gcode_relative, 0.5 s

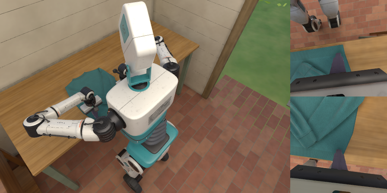R 335 -135 14, 1 0 -100, -3 -100 0, 0. L 344 141 14, 1 0 -100, 3 100 0, 0. Base. Camera -301 388 1053, 39 -46 -79, -74 -67 2

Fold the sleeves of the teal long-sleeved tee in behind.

T1 G91 G1 X-26.6 Y1.2 Z0.4
T2 G91 G1 X-26.8 Y1.2 Z-0.1
